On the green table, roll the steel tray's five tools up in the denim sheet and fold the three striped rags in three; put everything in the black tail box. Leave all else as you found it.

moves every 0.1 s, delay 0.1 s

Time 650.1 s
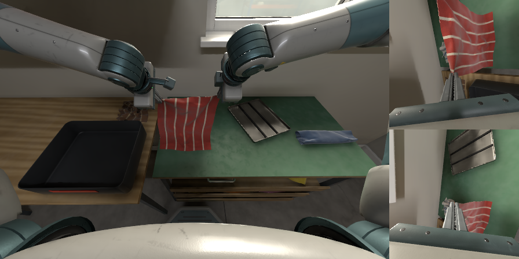C552 R523580358499581558501558419002e607512324 L461586357499581558501558419002e380509315 E500552

hold
hold
hold
hold
hold
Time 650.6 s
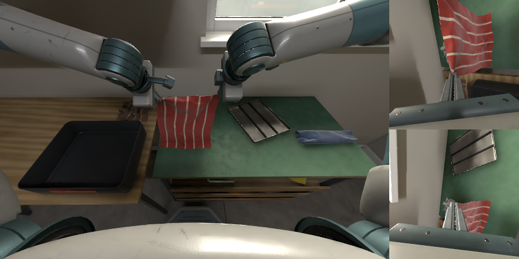C552 R523580358500581558501558419002e607512324 L461586357500581559501559419002e380509315 E500552

hold
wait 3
R500493504504500500500 L500493505504500500500
R500486511508500500500 L500486512508500501500
R500477520513500500500e500492497 L500477520513500501500
R500470525516500500500 L500470526516500501500
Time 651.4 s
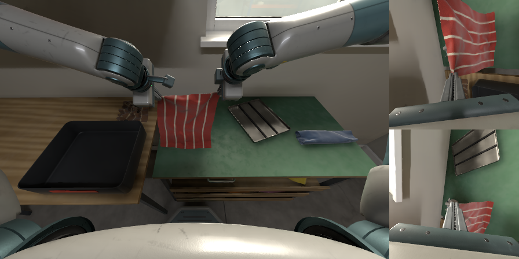C552 R523578360499578562501562422002e607511324 L461583359499578562501562422002e380508315 E500552

R500469527517500500500 L500469527516500500500
R500471524515500500500 L500471525515500500500
R500477520513500500500 L499476520513499500500
R500482515510499500500 L499481515510500500500
R500489508 L500488509
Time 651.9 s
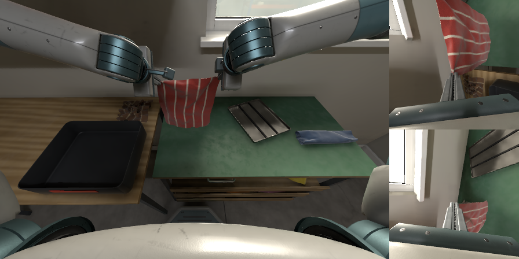C552 R523566371499563577501577437002e607508322 L461572370499563577501577437002e380507314 E500552

R501493503 L500493504503500500500
R500496500502500500500
R500498499
hold
hold
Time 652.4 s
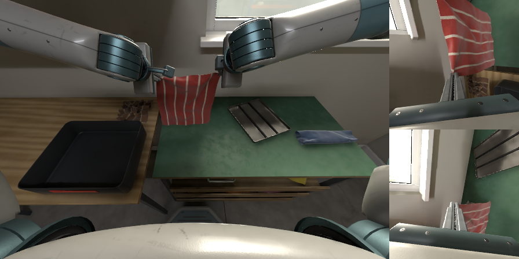C552 R523565372499561579501579439002e607508322 L460570371499561579501579439002e380507314 E500552

hold
hold
hold
hold
hold
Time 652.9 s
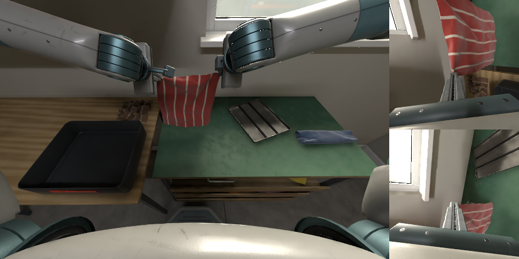C552 R523565372499561579501579439002e607508322 L460570371499561579501579439002e380507314 E500552

hold
R500499499500500500500
L501500498
R500504494497500500500 L501505493497500500500
R501511486492500500500 L500511486493500500500
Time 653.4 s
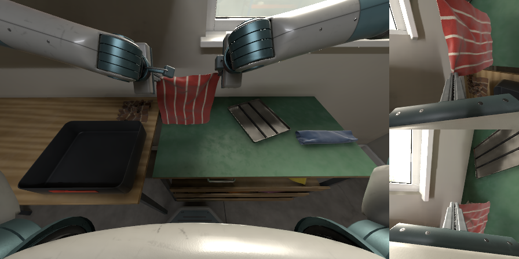C552 R523565372499562579501579438002e607508322 L461571371499562578501578438002e380507314 E500552

R501517477487500500500 L500516477488500500500e499497498
R501520469482500500500 L500520469483500500500
R500522463479500500500e501497498 L501522463479500500500
R500522460477500500500e501499499 L501523461477500500500
R500525460477500500500 L501526460477500500500
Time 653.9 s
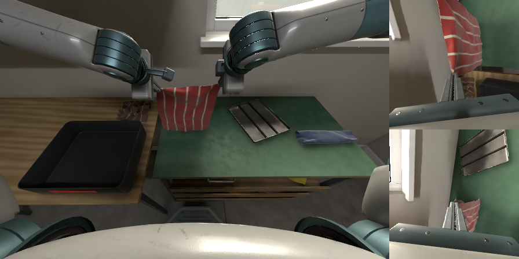C552 R523573362499576565501565424002e608508322 L461578361499576565501565424002e380506313 E500552

R500530460476500500500 L500529460477500500500
R501533460477500500500 L500533460477500500500
R500535460477500500500 L501535460477500499500
R500535461479500500500 L501535461479500499500
R500535461480500500500 L500535462480500500500
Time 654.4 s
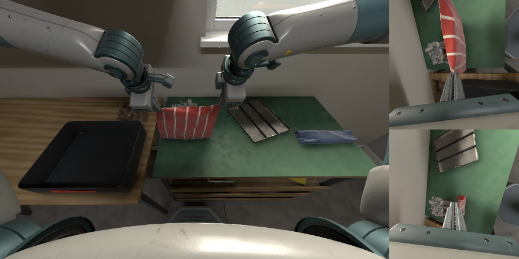C552 R524587344499594535501535406002e608514324 L461593343499594535501535406002e379510315 E500552

R500534462481500500500e499520508 L500534462481500500500e502518509
R501534462481500500500 L500534462481500500500e502519509
R501534463481500500500 L501534463482500500500e502521510
R500534463481500500500 L501534463482500500500e501525511
R500534464482500500500 L501534464482500500500e501526511
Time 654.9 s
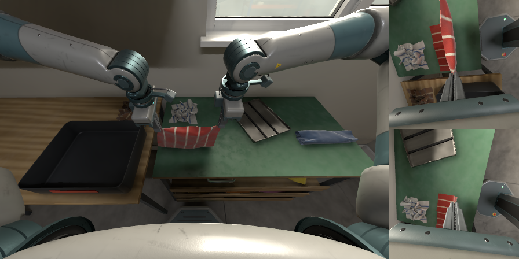C552 R524600331500599512501512401002e608520327 L461605330499599512501512401002e380516318 E500552

R500534464482500500500 L500534465482500500500e500527510
R500534464482500500500 L500534465482500500500
R501533464482500500500 L500534464482500500500
R501533464483500500500 L500533464483500500500
R501532464484500500500 L500533465484500499500
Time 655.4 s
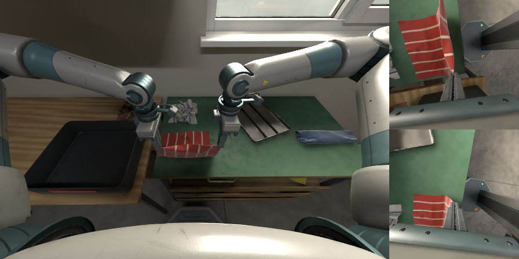C552 R524615315500599484501484401002e607535331 L461621315500599485501485401002e381529323 E500552

R500530467486500500500 L501530467486500499500
R500526470488500500500 L501527471488500500500
R500521476490500500500 L500521476490500500500
R500516482493500500500 L500516481492500500500
R500510488495500500500 L500510487
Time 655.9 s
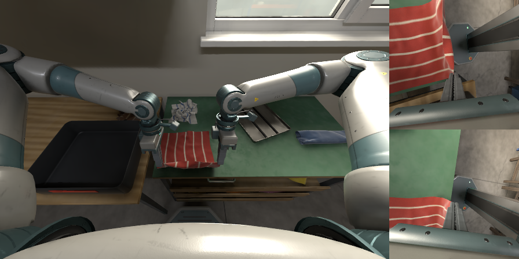C552 R524625305500595469501468405002e607545332 L461631304500595469501469405002e381539325 E500552

hold
hold
hold
hold
R498500504498500500500e498500501 L498501503498500500500
R495501510497500500500e495500503 L495503506496500500500e496502498
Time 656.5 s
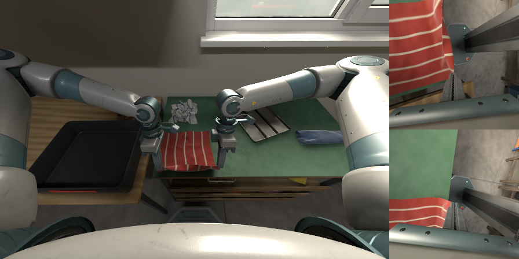C552 R524627303501594465501465406002e606548332 L461633302500594466501466406002e381542326 E500552

R491502518495501500500 L491505511494500500500
R489504524494500500500 L489508515493500500500
R488507527495500500500 L489510517494500500500
R489511529496500500500 L490511518495499500500
R491514529497500500500 L492512517
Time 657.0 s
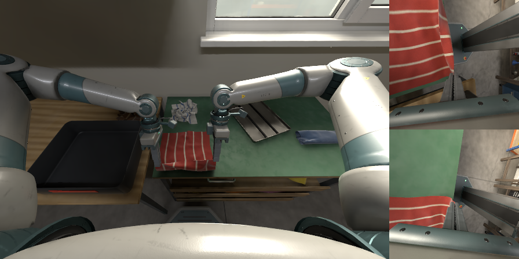C552 R520629311501591459501459409002e603549334 L458636308500591459501459409002e379544324 E500552

R493517528 L494512516
R495521526502500500500 L495514515502500500500
R497524524506500500500 L497515514506500500500
R498528522509500500500 L498517512509501500500
R499530519511500500500 L499518510511500500500e502502501
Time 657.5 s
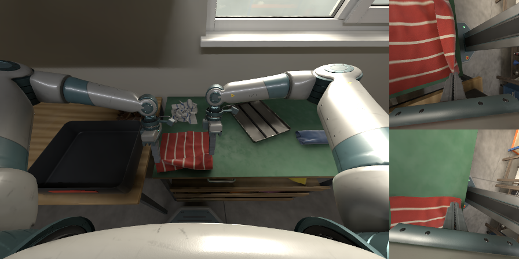C552 R518637322501591459501459409002e599555335 L455642314501592460502460408002e378548324 E500552

R500530515513500500500 L500518508512500500500
R500527511514500501500e498505500 L500517506513500500500
R500522507512500501500 L500514504512500500500
R500516504510500501500 L500510502510500500500
R500510502 L501506501
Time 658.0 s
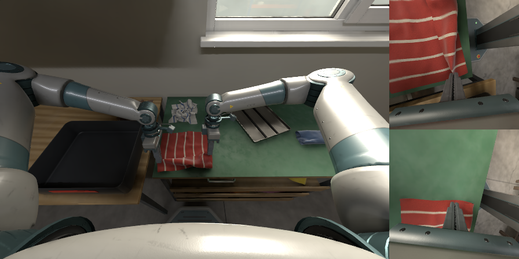C552 R517650328500597476501476403002e598558336 L455650317501597476501476403002e378549324 E500552

hold
hold
hold
hold
hold
R500500500501500499510 L498503500500500501510
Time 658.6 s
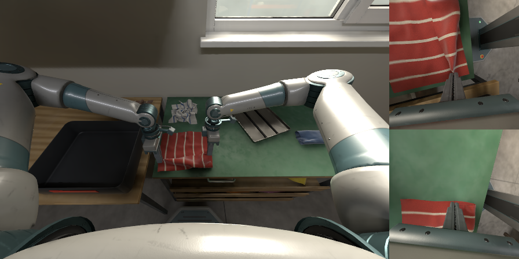C552 R517651329500598479501479402002e597559336 L455650318501598479501479402002e378549324 E500552

R500500501501500499513 L498503501500500501520
L498503502
R500499501500500500507 L499500502500500500512
L499499502
R501499500 L499500503
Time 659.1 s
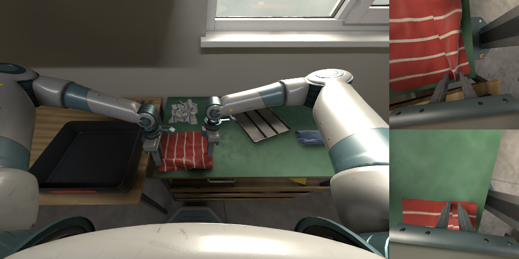C552 R517651329501598479501479402022e597559336 L455651319500598478502478402034e378549324 E500552

hold
hold
hold
hold
R500488503500500500507 L501489504501500500503
R499477509501500500514 L502477510502500500504
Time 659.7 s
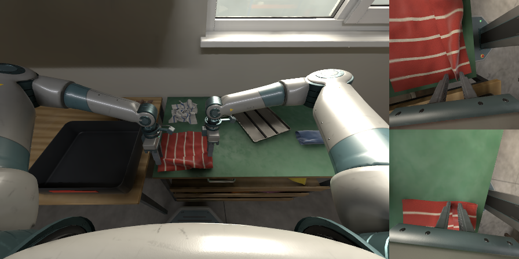C552 R517650330501598479501479402029e597558336 L454651320500598479502479402037e378549324 E500552

R499465521507500500500 L502465525508500500500
R498461531514500500503 L502460540514500500500
R498467542517500500500 L502467554517500500500e502473499
R498479547516500500500 L501478561516500501500
R498495546511500500500 L501494559511500501500
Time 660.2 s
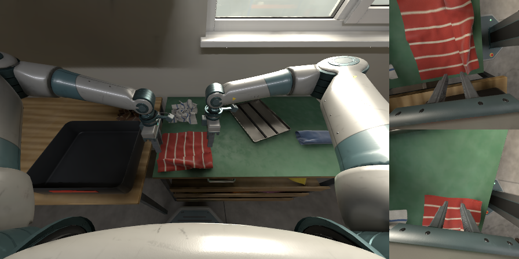C552 R517638341500600493501493400039e598550336 L455639334501600493502493400038e377541323 E500552

R498507541 L501506552
R498514532e492507504 L501514539
R499515523 L500515528
R500511514 L500511516
R500505506
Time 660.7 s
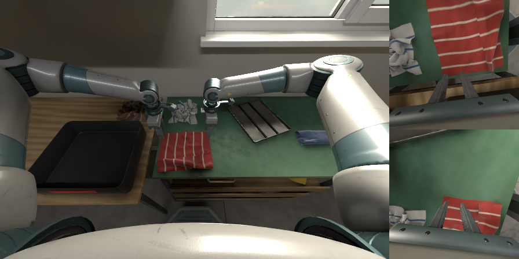C552 R516642356500600499501499400039e595550337 L455642352500600499502499400038e381542325 E500552

hold
L501500500501500500500
hold
hold
L500494488
L500490474500500500495
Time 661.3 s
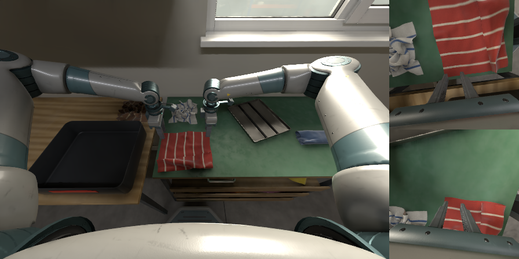C552 R515642356500600500501500400039e594550337 L455643352500600500502500400038e381542325 E500552

L500487457e491491493
L501489444e491492493
L501495435
L501502433500500500497
L500511442
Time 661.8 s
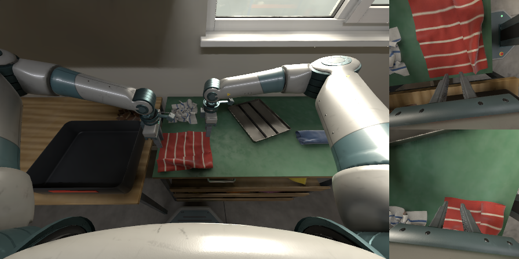C552 R515642356500600500501500400039e594550337 L455639334500600501502501400030e378539323 E500552

L500518455
L500522472
L501523483
L501517492
hold
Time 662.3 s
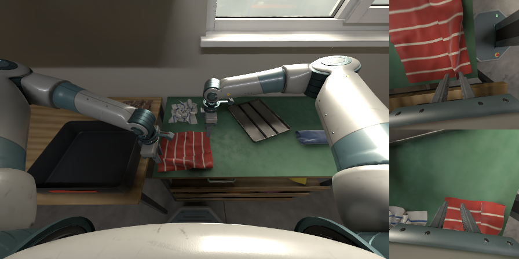C552 R515642356500600500501500400039e594550337 L456647319500600501502501400030e378548323 E500552

L500503498
hold
hold
hold
L501499499500500500470
hold
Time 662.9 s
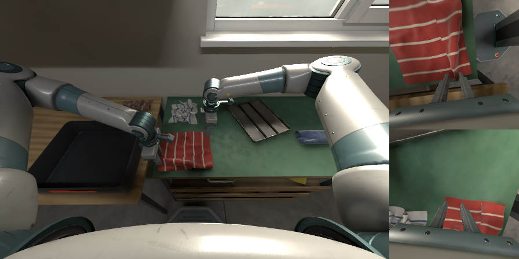C552 R515642356500600500501500400039e594550337 L455648319500600500502500400028e378548323 E500552

hold
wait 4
L500496502
L499493504
L499491509
L499492512e501489500
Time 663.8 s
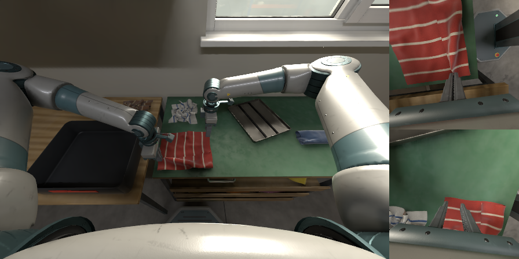C552 R515642356500600500501500400039e594550337 L455648320500600501501501400002e377548323 E500552

L499495516
L499498518
L500503511
L500508502
L500510494
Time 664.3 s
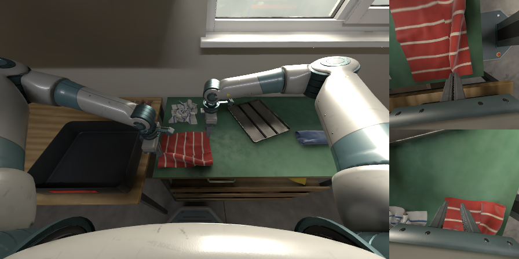C552 R515643356500600500501500400039e594551337 L455647326500600500502500400002e377545323 E500552

L500509490
L501506490
L501504491
hold
hold
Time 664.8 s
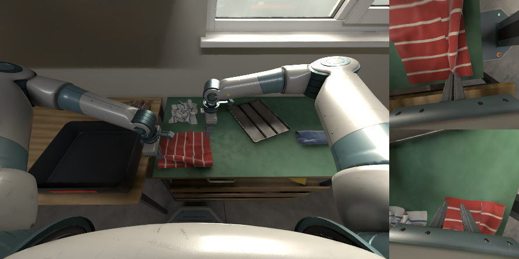C552 R515643356500600500501500400039e594551337 L455650323500600500502501400002e378548323 E500552

L500499498
hold
hold
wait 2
L501499500500500500510
L501499501500500500520
